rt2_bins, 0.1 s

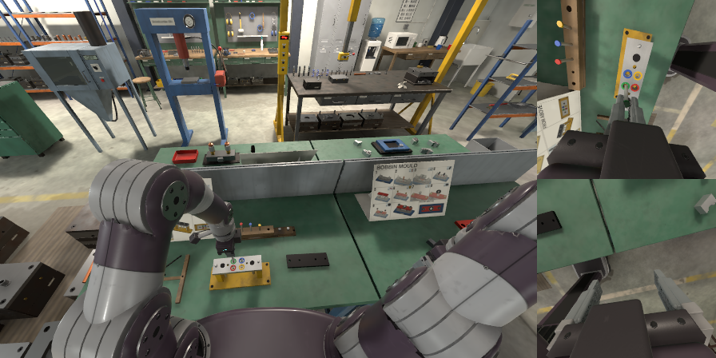R 239 -500 258, 0 0 -100, 0 -100 0, 94. L 338 125 214, 1 -1 -100, -100 -7 -1, 12. Base. Camera 24 -3 860, 72 -1 -69, -2 -100 0

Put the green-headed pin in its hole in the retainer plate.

0 128 128 128 128 128 128 0 128 129 126 128 128 128 255 128 128 128
